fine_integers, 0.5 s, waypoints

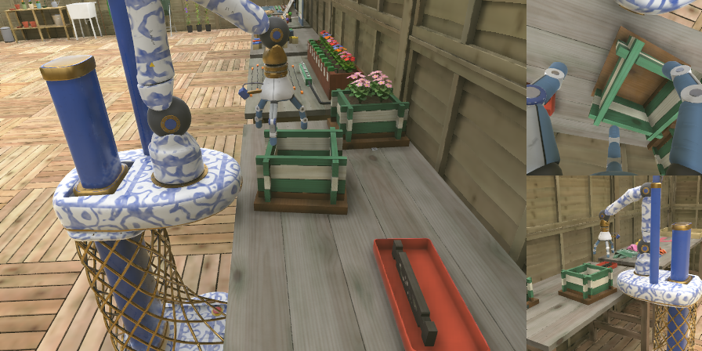R 345 34 266, 1 0 -100, 23 97 0, 132, tips 0 -73 147, 64 37 147, -64 37 147. Base. Camera 321 -915 661, -2 87 -49, 100 0 -5
34487,3418,26562,3586,31070,-23,13184,0,-7305,14725,6446,3708,14717,-6438,3717,14704,0,0,0

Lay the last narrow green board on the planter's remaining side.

32033,2154,31255,3570,31118,-71,14210,0,-8203,14710,7138,4120,14618,-7071,4035,14696,-7,17,7
